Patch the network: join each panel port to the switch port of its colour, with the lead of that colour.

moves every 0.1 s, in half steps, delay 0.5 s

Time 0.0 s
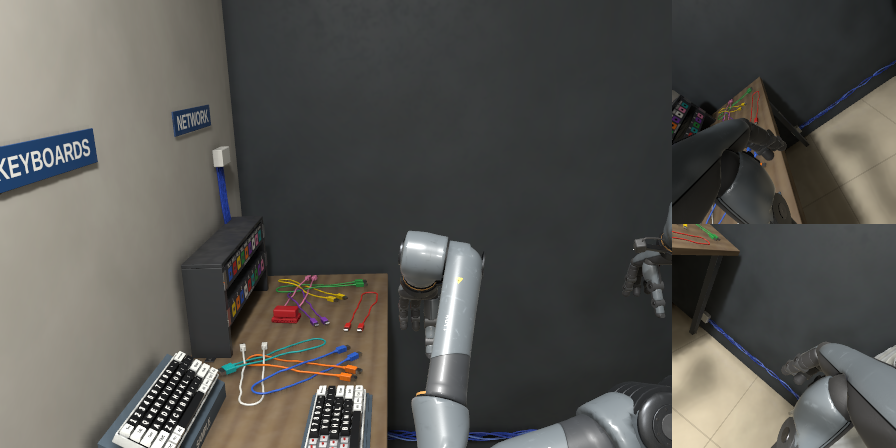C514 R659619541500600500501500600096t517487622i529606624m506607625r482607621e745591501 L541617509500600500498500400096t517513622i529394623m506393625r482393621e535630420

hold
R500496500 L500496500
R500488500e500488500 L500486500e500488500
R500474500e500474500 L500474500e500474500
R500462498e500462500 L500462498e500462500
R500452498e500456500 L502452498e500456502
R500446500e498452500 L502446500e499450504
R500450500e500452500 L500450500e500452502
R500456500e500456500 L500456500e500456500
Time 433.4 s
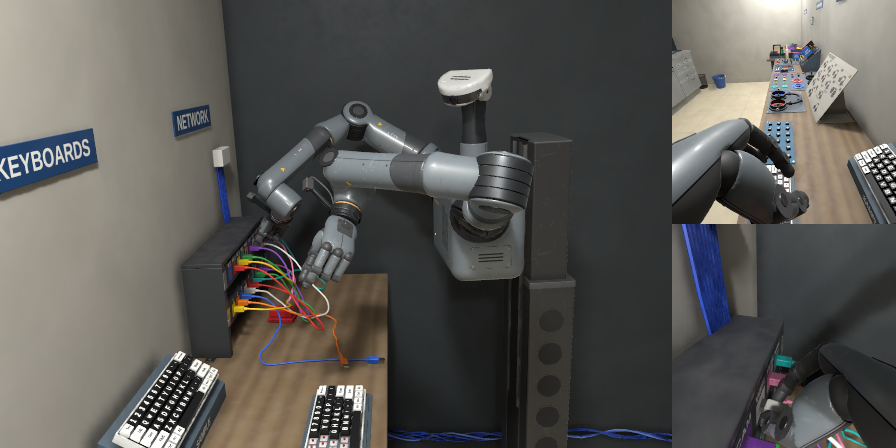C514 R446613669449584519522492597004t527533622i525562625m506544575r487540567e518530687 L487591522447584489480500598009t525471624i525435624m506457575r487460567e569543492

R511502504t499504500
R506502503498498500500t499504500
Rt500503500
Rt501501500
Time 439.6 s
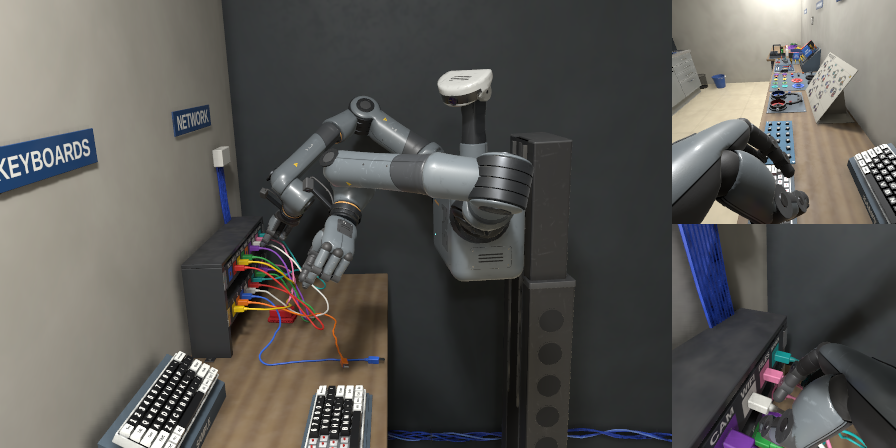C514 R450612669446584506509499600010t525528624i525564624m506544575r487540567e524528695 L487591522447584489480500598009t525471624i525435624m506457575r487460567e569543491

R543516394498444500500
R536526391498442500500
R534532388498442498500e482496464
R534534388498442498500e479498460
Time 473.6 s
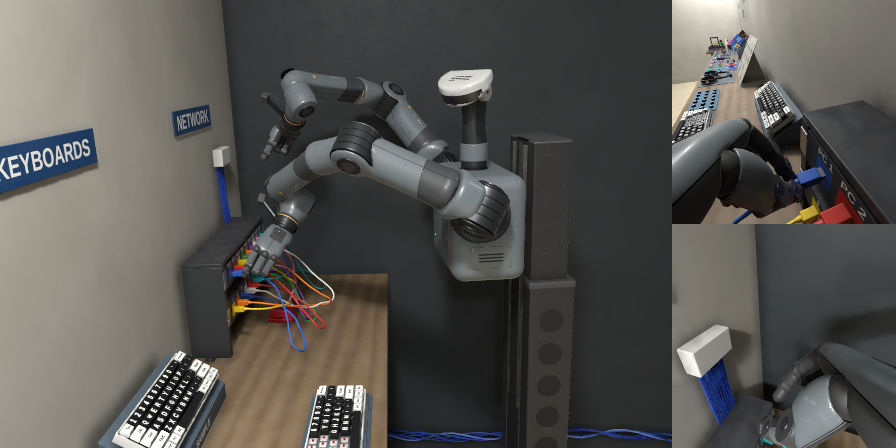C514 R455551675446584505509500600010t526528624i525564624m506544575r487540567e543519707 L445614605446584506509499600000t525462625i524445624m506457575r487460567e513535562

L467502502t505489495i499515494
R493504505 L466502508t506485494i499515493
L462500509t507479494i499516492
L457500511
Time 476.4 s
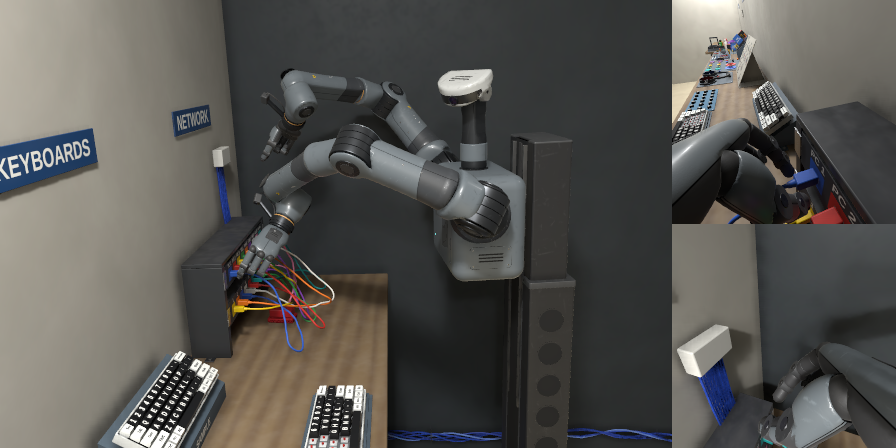C514 R455551675446584505509500600010t526528624i525564624m506544575r487540567e543519707 L443614605446584506509499600010t526473624i525435624m506457575r487460567e513536562

L533478498
L561460499500508500500
L585444501500518500500
L601442502500528500500e551432452
L606446507500536500500
L606456511498544500500
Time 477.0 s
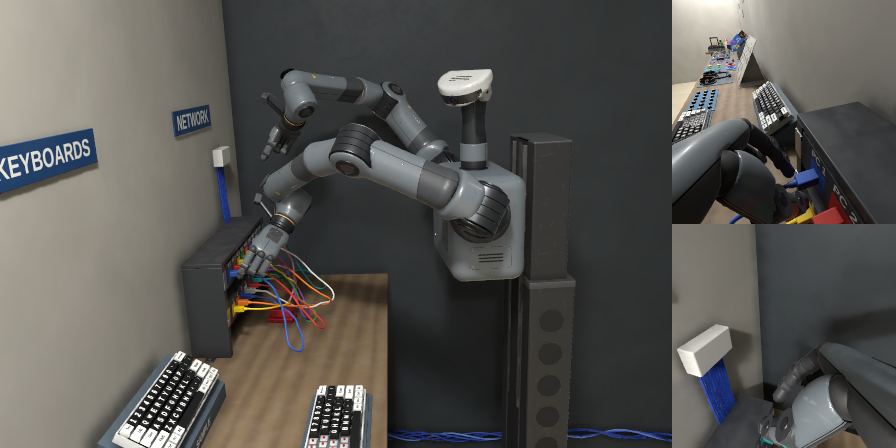C514 R455551675446584505509500600010t526528624i525564624m506544575r487540567e543519707 L444613605446584506509499600009t525472624i525435624m506457575r487460567e513535562

L601466516498548498500
L578478516500544498500
L550488513500536500500
L525498509500522500500
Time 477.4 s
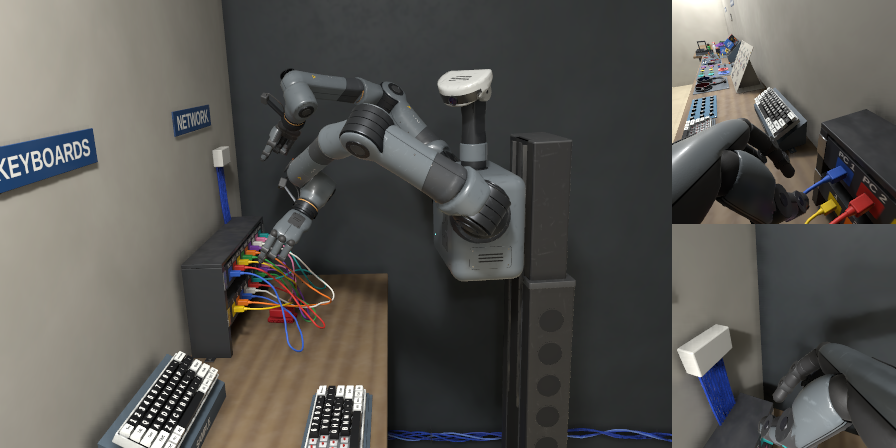C514 R455551675446584505509500600010t526528624i525564624m506544575r487540567e543519707 L457605605447584511518499598009t525472624i525435624m506457575r487460567e521524554

L508500503
hold
hold
hold
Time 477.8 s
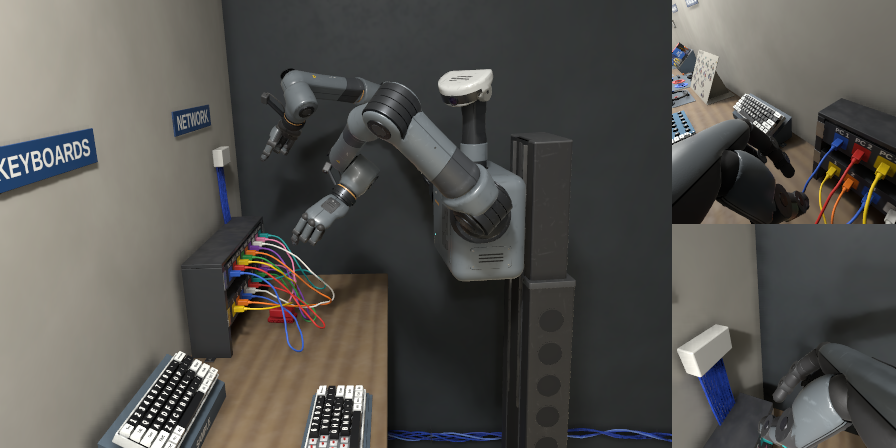C514 R455551675446584505509500600010t526528624i525564624m506544575r487540567e543519707 L481596609454584529552499586009t525472624i525435624m506457575r487460567e531515542

hold
hold
hold
hold
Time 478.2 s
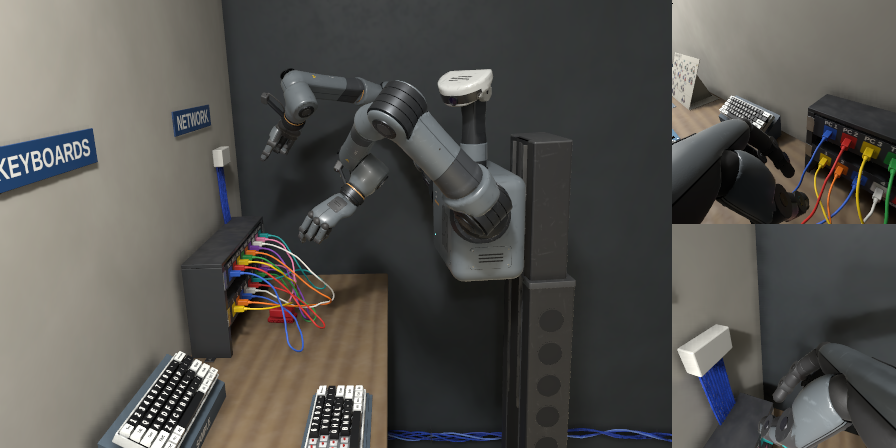C514 R455551675446584505509500600010t526528624i525564624m506544575r487540567e543519707 L484595610457584533560499580009t525472624i525435624m506457575r487460567e533515539

hold
hold
hold
hold
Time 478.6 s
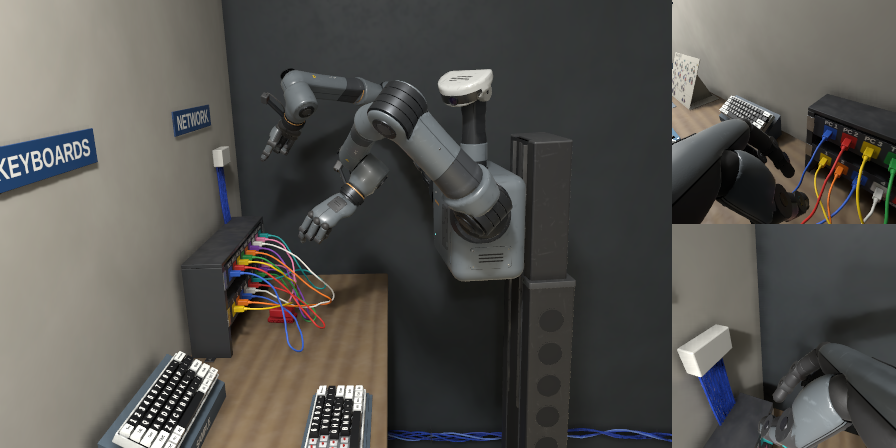C514 R455551675446584505509500600010t526528624i525564624m506544575r487540567e543519707 L485595610457584533560499580009t525472624i525435624m506457575r487460567e533515539

hold
hold
hold
hold
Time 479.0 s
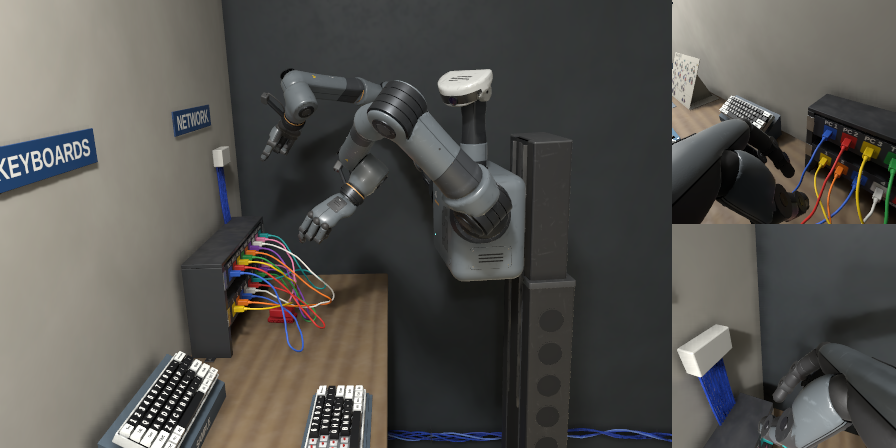C514 R455551675446584505509500600010t526528624i525564624m506544575r487540567e543519707 L484595610457584533560499580009t525472624i525435624m506457575r487460567e533515539

done
